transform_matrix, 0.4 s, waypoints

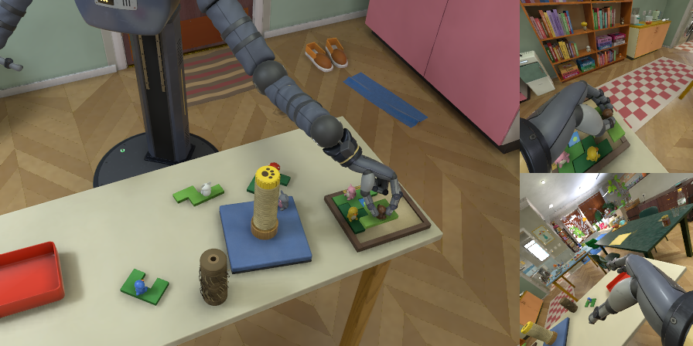R 565 -79 331, 31 90 -30, 95 -30 9, 96, tips 15 -12 123, 21 106 124, 4 106 125, -13 107 122, -28 104 102. L 533 780 103, 51 27 -82, 34 -93 -10, 15, tips 16 -31 124, 23 -59 124, 6 -63 125, -10 -43 56, -22 -42 51. Base. Camera 1342 635 1022, -68 -12 -73, -21 98 4
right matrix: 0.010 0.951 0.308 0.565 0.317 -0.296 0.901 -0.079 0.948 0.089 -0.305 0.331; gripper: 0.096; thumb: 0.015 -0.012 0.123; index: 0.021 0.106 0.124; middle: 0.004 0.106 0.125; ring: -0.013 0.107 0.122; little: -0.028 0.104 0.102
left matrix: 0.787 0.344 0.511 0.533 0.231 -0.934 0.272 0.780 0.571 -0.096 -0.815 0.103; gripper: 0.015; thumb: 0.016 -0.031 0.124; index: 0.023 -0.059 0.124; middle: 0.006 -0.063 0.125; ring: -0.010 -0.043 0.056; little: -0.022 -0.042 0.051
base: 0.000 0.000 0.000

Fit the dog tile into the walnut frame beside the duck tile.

right matrix: 0.010 0.951 0.308 0.565 0.317 -0.296 0.901 -0.079 0.948 0.089 -0.304 0.331
left matrix: 0.802 0.341 0.490 0.533 0.236 -0.935 0.266 0.780 0.548 -0.098 -0.830 0.083; gripper: 0.000; thumb: 0.016 -0.041 0.121; index: 0.023 -0.056 0.123; middle: 0.006 -0.057 0.122
